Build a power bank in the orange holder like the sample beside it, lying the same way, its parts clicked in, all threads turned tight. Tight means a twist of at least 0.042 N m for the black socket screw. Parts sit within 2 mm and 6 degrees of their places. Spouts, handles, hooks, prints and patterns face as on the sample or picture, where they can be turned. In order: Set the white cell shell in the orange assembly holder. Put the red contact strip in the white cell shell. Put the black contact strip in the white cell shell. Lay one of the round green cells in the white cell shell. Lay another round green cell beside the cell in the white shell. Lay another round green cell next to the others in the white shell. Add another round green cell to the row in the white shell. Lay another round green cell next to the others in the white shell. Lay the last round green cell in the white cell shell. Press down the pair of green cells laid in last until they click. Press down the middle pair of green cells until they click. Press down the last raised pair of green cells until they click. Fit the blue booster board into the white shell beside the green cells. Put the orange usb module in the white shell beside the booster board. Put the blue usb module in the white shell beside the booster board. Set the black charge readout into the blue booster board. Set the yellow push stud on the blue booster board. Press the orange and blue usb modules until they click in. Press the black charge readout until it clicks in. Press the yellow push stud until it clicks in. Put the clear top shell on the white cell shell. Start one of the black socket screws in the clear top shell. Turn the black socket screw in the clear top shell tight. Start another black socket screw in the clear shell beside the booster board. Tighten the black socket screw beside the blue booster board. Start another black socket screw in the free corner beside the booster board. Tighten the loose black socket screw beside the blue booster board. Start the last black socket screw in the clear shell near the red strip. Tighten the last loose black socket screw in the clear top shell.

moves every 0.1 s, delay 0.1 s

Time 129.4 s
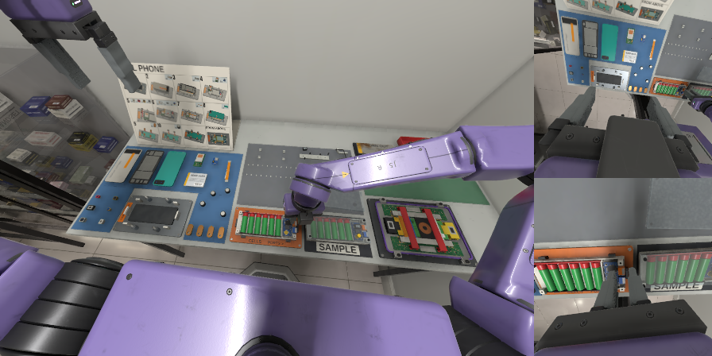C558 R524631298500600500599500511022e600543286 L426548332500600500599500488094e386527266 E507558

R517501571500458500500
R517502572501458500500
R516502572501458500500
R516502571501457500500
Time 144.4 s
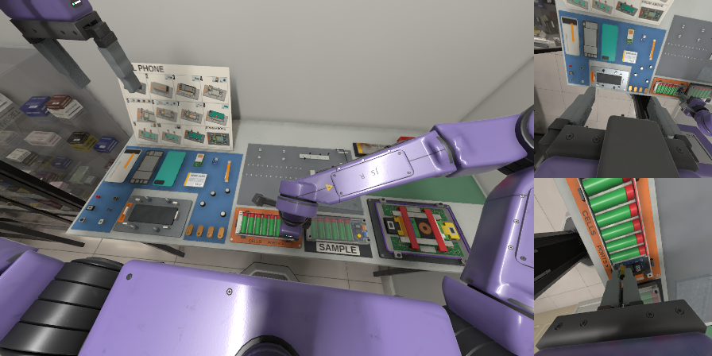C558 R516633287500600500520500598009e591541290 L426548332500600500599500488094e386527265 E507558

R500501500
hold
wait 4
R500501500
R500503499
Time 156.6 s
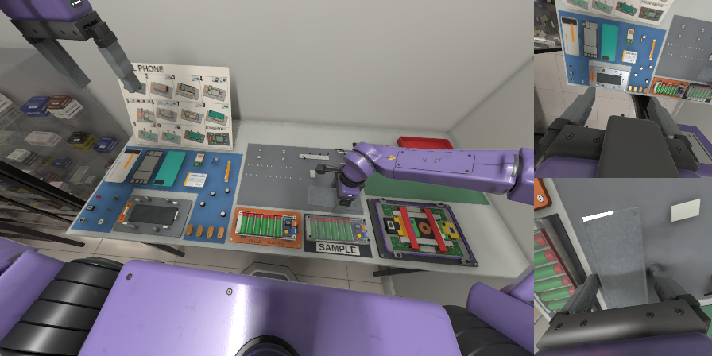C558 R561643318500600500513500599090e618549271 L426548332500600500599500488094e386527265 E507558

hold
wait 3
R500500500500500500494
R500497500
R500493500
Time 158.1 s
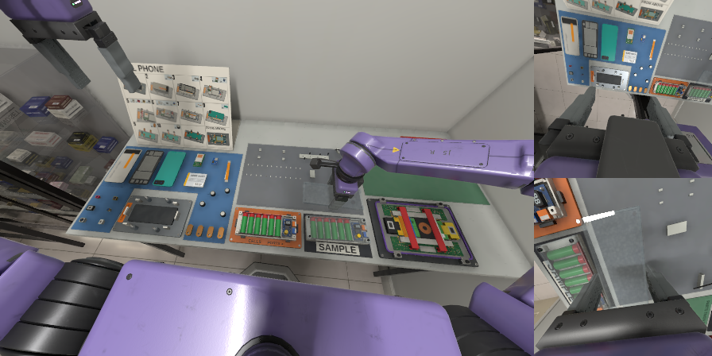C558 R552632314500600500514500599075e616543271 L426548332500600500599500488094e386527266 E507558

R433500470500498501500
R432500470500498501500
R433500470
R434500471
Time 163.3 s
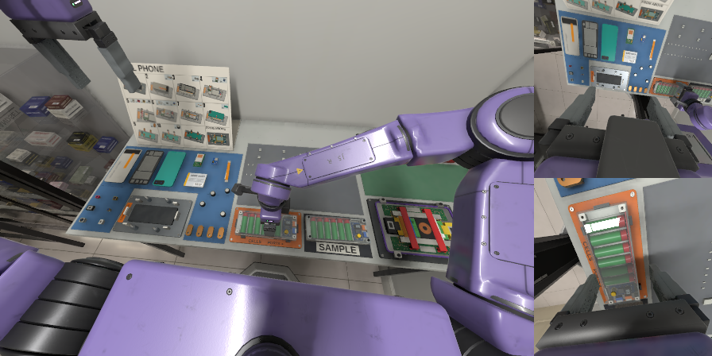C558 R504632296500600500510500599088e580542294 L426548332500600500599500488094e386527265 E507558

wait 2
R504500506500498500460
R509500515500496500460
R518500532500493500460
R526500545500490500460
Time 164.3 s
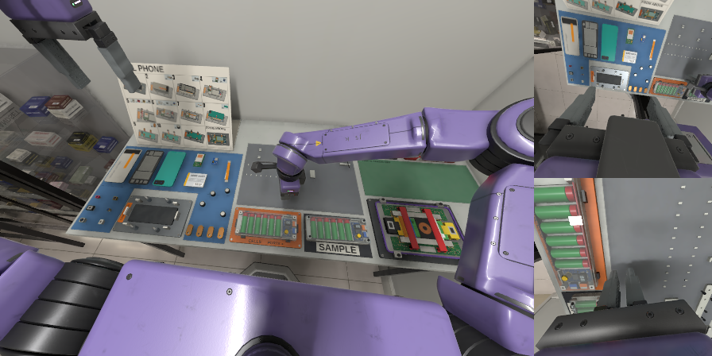C558 R519632322500600499490501600015e590545292 L426548332500600500599500488094e386527265 E507558

R536501562501486500500
R536501562501486500500
R537500563501486500500
R536501561501486499500
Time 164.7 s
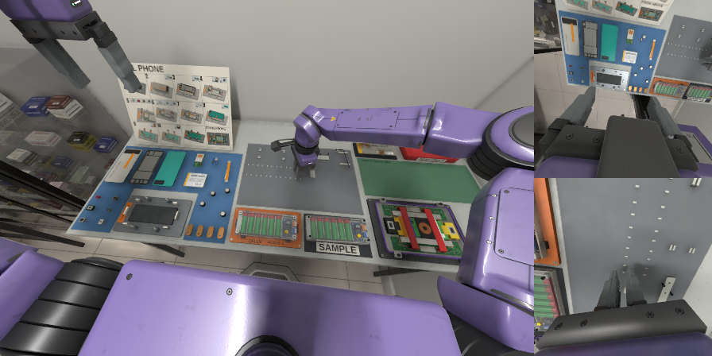C558 R532633345499600500473500596015e591548293 L426548332500600500599500488094e386527265 E507558

R533502557501487499500
R528504549500489500500
R520506535500492500500
R512507521501495500500
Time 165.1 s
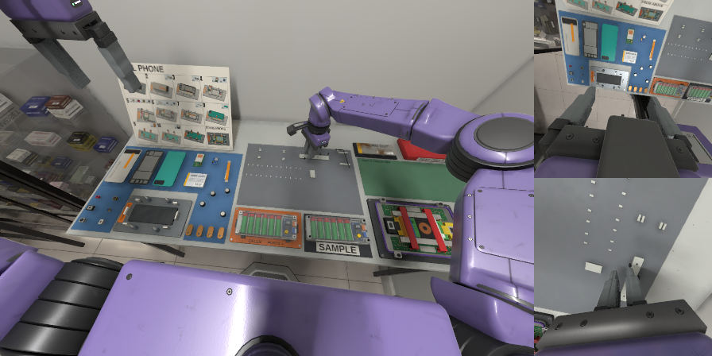C558 R543634363500600499460501592015e587554296 L426548331500600500599500488094e386527265 E507558

R504506509
R501505503
hold
hold
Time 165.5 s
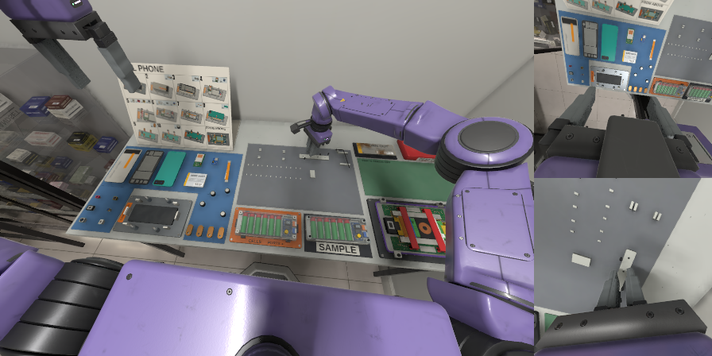C558 R544636365500600500458500591015e586556297 L426548332500600500599500488094e386527266 E507558

hold
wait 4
R497501499
R493503497
R488506494
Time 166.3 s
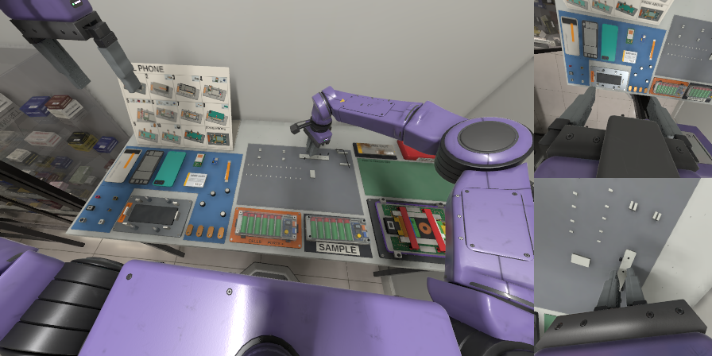C558 R544636365500600500458500591015e586556297 L426548332500600500599500488094e386527265 E507558

R487509493
R489511494
R494512497
R498510499
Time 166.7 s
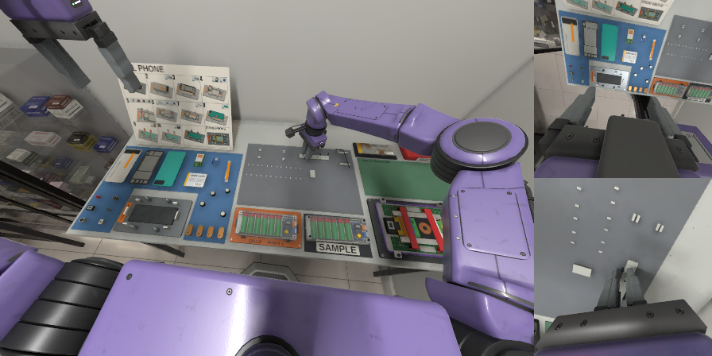C558 R540640363500600500458500591015e585557298 L426548332500600500599500488094e386527266 E507558

R500508500
R500505500
hold
hold
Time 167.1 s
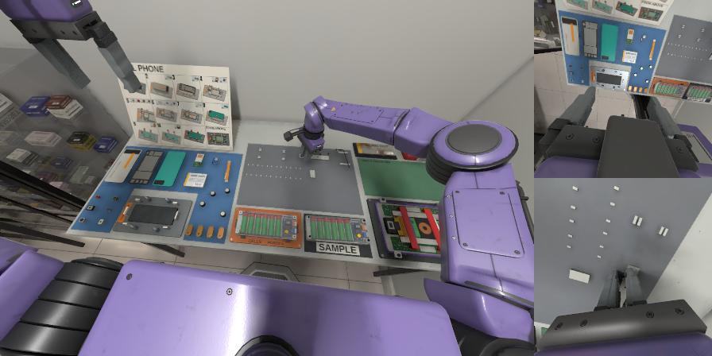C558 R539642363500600500458500591015e585558298 L426548332500600500599500488094e386527265 E507558

hold
R500500500500500500485
hold
hold
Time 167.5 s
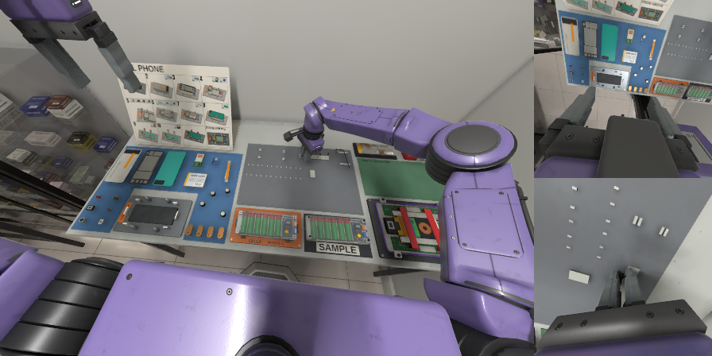C558 R539642363500600500458500591005e584559298 L426548332500600500599500488094e386527265 E507558

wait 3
R500499499
R500495499
R500490500
R500481500
R499475499500499500500
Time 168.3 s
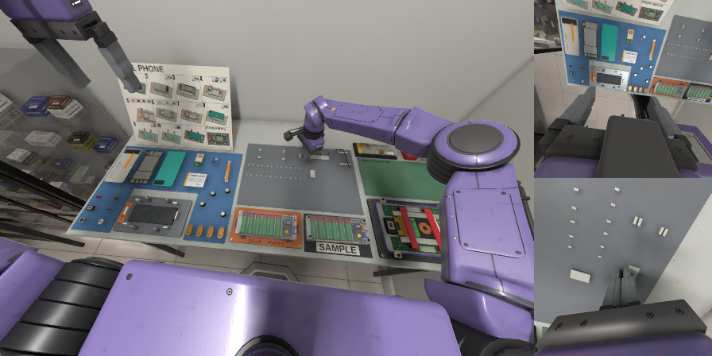C558 R539640363500600500458500591005e585557298 L426548332500600500599500488094e386527265 E507558

R495474494500495500500
R488478486500489500500
R476486473499478500500
R465493461499469500500e498484496
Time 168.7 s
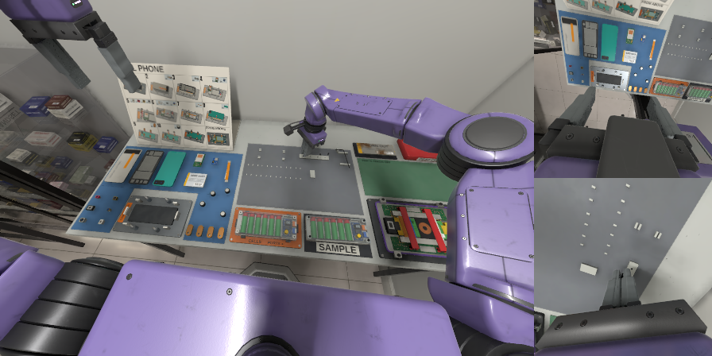C558 R538633361500600501453499588005e586553296 L426548332500600500599500488094e386527265 E507558

R458498452500462500500
R454499448500459500500
R453500447500457500500
R453500446499457500500
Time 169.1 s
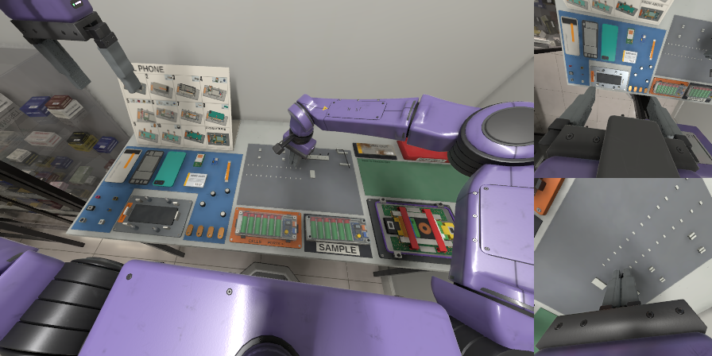C558 R524631345500600501420499560005e585547295 L426549332500600500599500488094e386527266 E507558

R453500447499457500500
R453500447499457500500
R453500447499457500500
R452500447500457500500
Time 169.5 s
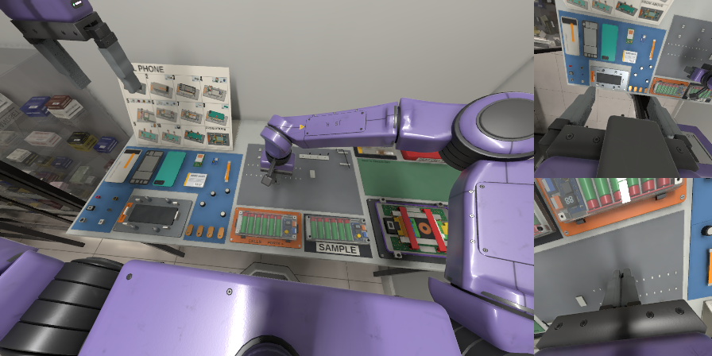C558 R506631326500600500400500510005e578545296 L426549332500600500599500488094e386527265 E507558

R453500447500458500500
R453500447500458500500
R454500448499459501500
R457500451499461501500
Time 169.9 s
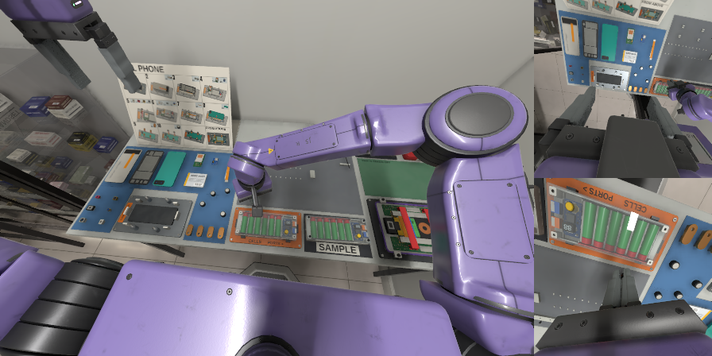C558 R487631304501600501413501451005e562544297 L426549332500600500599500488094e386527265 E507558

R466503461499469501500
R476506472500478500500
R487507486500488500500
R495506494
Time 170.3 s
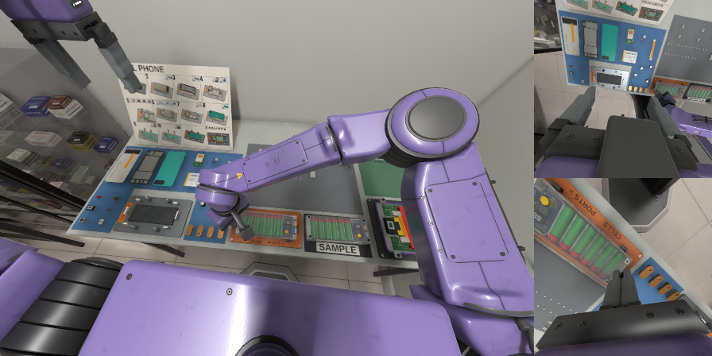C558 R475632291500600500437500423005e552545297 L426549332500600500599500488094e386527266 E507558

hold
hold
hold
hold
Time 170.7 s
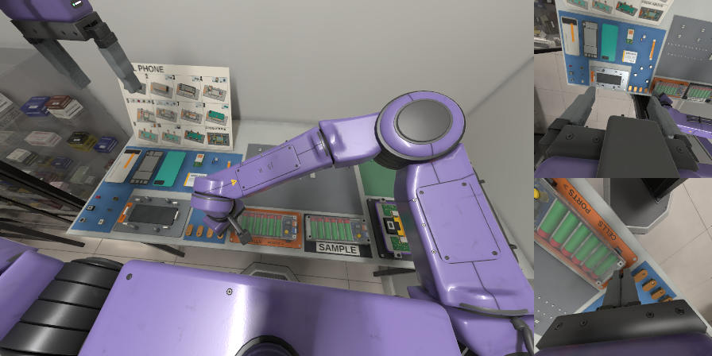C558 R475633290500600500438500421005e551545297 L426549332500600500599500488094e386527266 E507558

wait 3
R502500499
R503500498
R506501496
R508501494
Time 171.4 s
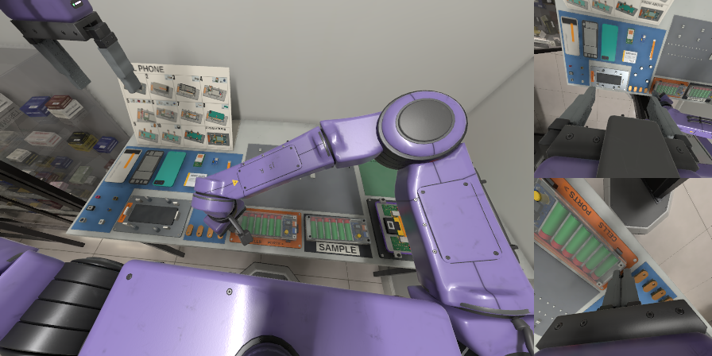C558 R476633290500600500438500421005e552545297 L426549332500600500599500488094e386527265 E507558

R508501494
R505501496
R503502498
R501503499
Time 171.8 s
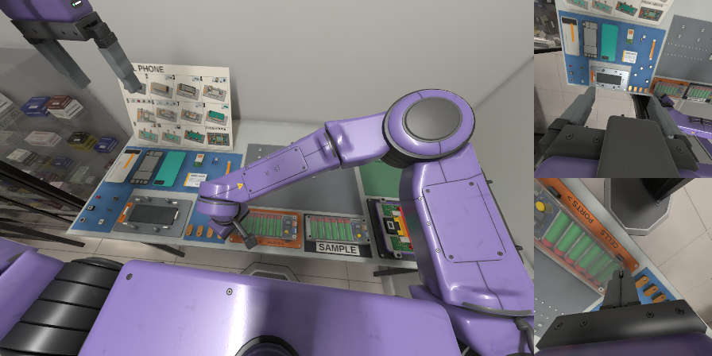C558 R478634288500600500438500421005e554545297 L426549332500600500599500488094e386527266 E507558

R500504500
R500505500
R500505500
hold
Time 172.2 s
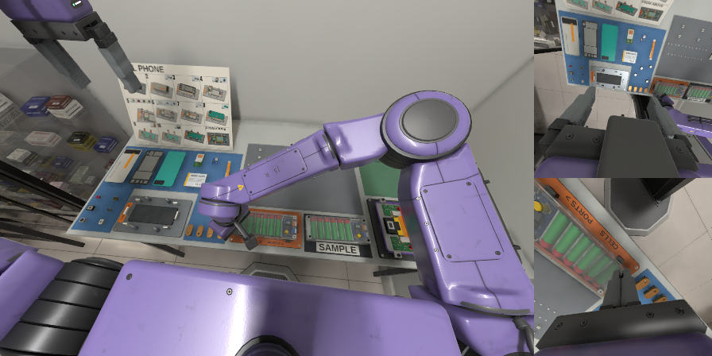C558 R478636288500600500438500421005e554546297 L426549332500600500599500488094e386527265 E507558

hold
hold
R500501500500513500500e499498499
R500502500500529500500
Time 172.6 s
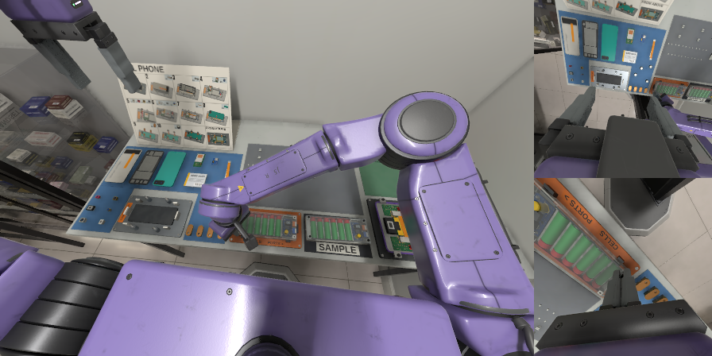C558 R478636288500600500435500424005e553546297 L426549332500600500599500488094e386527265 E507558

R500502500500546500500
R500502500500557501500
R500502500500564501500
R500502500500566500500
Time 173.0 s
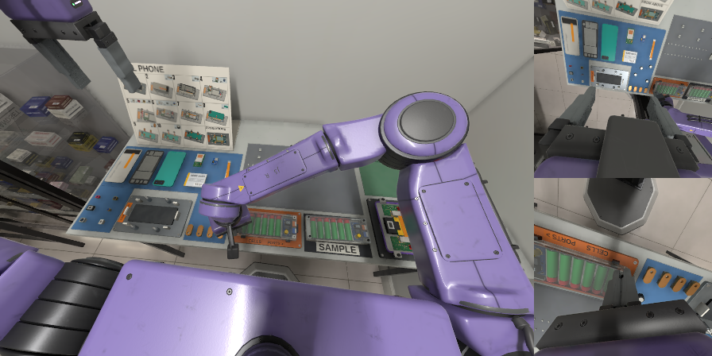C558 R478636288500600500402500478005e554547298 L426548332500600500599500488094e386527266 E507558

R500502500500566500500
R500502500500566500500e500503501
R500502500500566500500
R500502500500567500500
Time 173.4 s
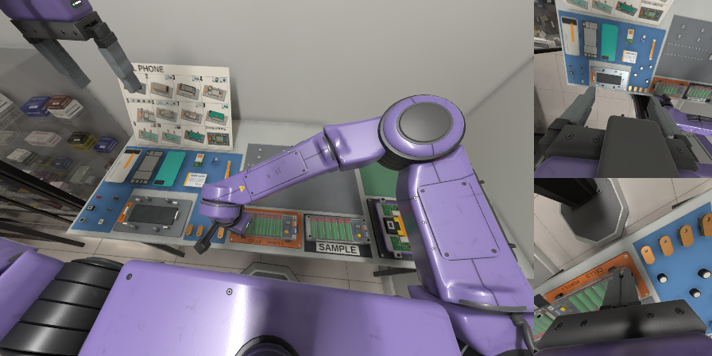C558 R478636288500600500418500557005e554548298 L426548332500600500599500488094e386527266 E507558

R500502500500566500500
R500502500500566500500
R500502500500566500500
R500502500500567500500
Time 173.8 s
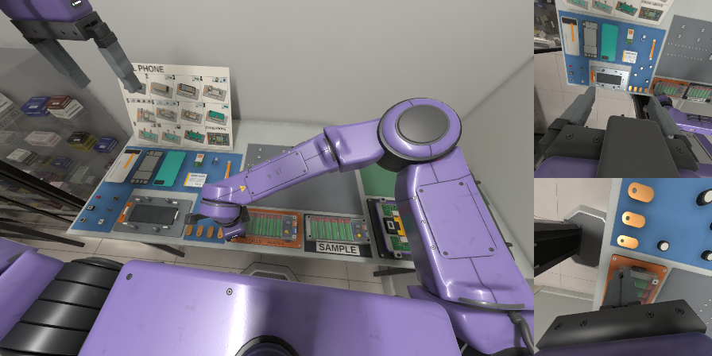C558 R478636288500600500487500599005e555550299 L426548332500600500599500488094e386527266 E507558

R500502500500567500500e502506502
R500502501500566500500
R500501501500566500500
R500501501500566500500
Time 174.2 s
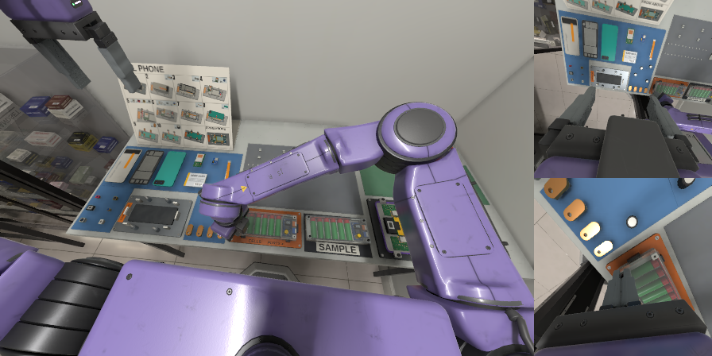C558 R478636288500600500564500577005e556552300 L426548332500600500599500488094e386527266 E507558

R500501501500566500500
R500501500500566500500
R500501500500567500500e502508502
R500501500500567500500
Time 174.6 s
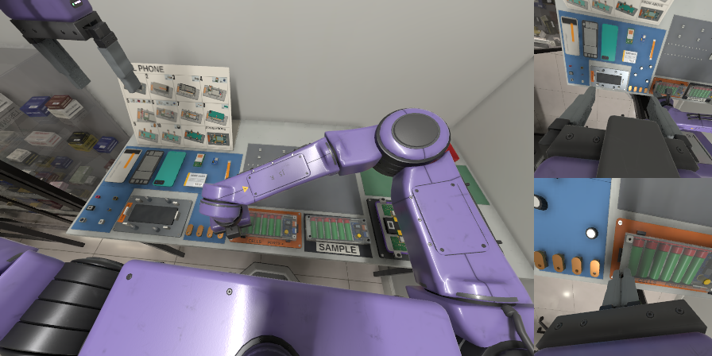C558 R478636288500600500600500505005e557555301 L426548332500600500599500488094e386527266 E507558

R500501500500566500500
R500501500500566500500
R500501500500566500500
R500501500500565500500
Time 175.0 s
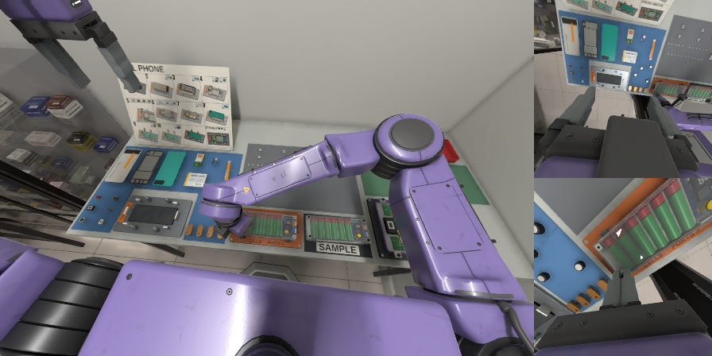C558 R478636288500600500571500430005e558559301 L426548332500600500599500488094e386527266 E507558

R500501500500559500500
R500501500500550500500
R500501500500532500500e502505501
R500501500500515500500
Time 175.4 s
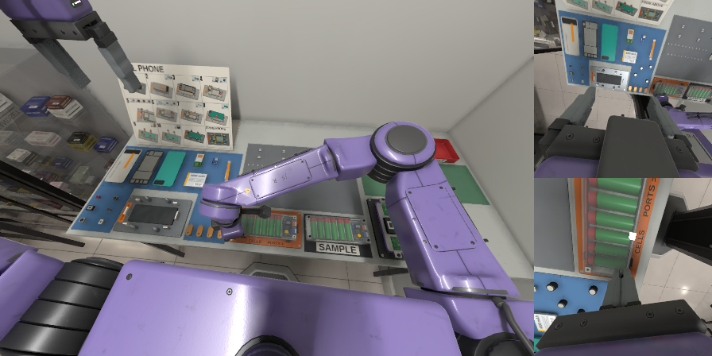C558 R478636288500600500515500401005e558563302 L426548332500600500599500488094e386527265 E507558

hold
R500501500500501500500
hold
hold
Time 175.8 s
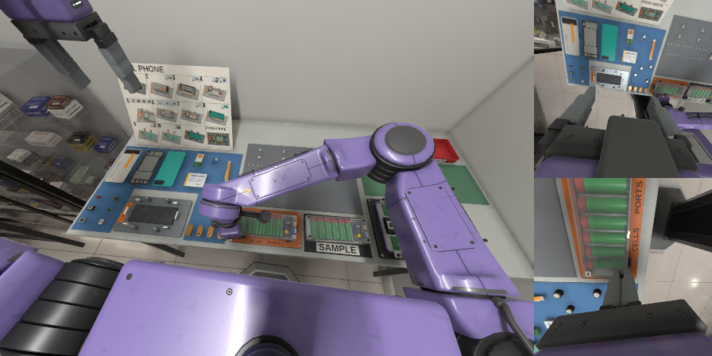C558 R478636288500600500511500401005e558563302 L426549332500600500599500488094e386527266 E507558

R500500500500485500510
R500499500500469500507
R500498500500450500500
R500498500500440500500
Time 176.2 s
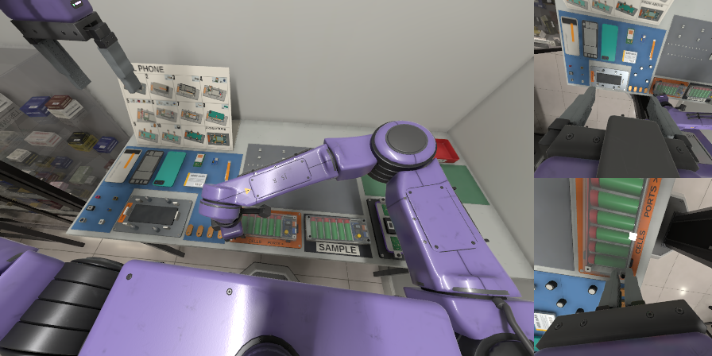C558 R478636288500600500542500409012e558561302 L426549332500600500599500488094e386527265 E507558

R500499500500433500500
R500500500500431500500
R500500500500431500500
R500500500500431500500
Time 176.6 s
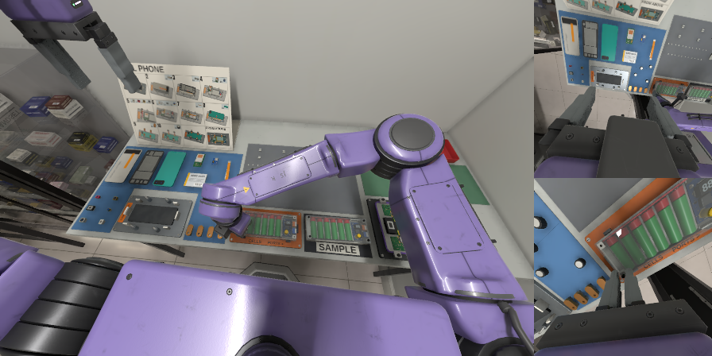C558 R478636288500600500596500471012e557557301 L426549332500600500599500488094e386527265 E507558

R500500500500431500500
R500500500500431500500
R500500500500431500500
R500500500500431500500
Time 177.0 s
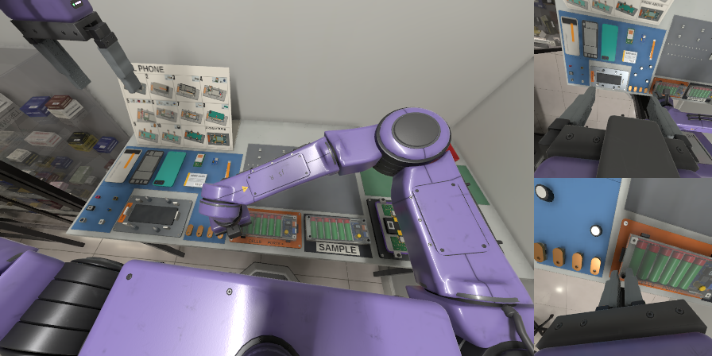C558 R478636288500600500589500545012e557554300 L426549332500600500599500488094e386527265 E507558

R501500500500430500500e496488496
R501500500500430500500
R500499500500431500500
R500499500500431500500
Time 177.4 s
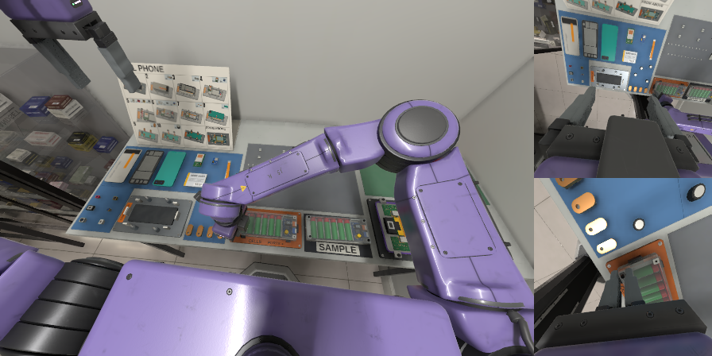C558 R478636288500600500512500599012e555549299 L426548332500600500599500488094e386527265 E507558

R500500500500431500500
R500500500500431500500
R500500500500431500500
R500500500500431500500
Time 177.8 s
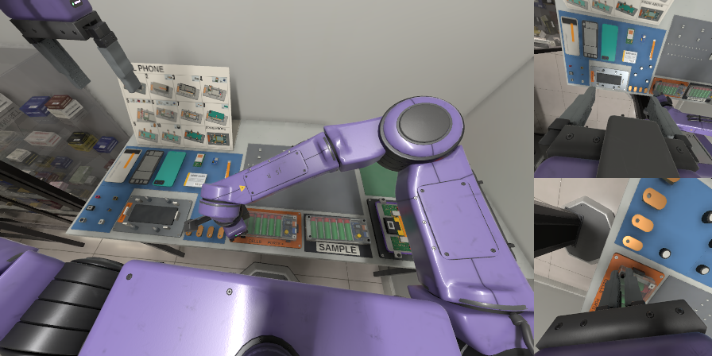C558 R478636288500600500433500574012e554548298 L426548332500600500599500488094e386527265 E507558

R501500500500430500500
R500500500500430500500
R500500500500431500500
R500500500500431500500
